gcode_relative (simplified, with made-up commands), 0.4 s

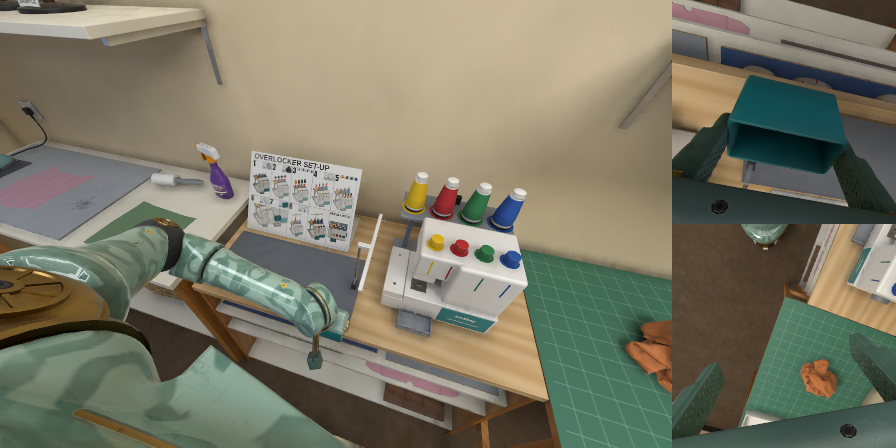R 339 -321 659, 1 0 -100, 70 71 0, 110. L 338 199 111, 33 7 -94, -21 98 0, 84. Base. Head 30 45. Camera 104 41 731, 62 35 -70, 50 -87 0

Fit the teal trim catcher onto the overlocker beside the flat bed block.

T2 G91 G1 X26.8 Y-89.1 Z4.6 A0.0 B0.0 C0.0 S74.0
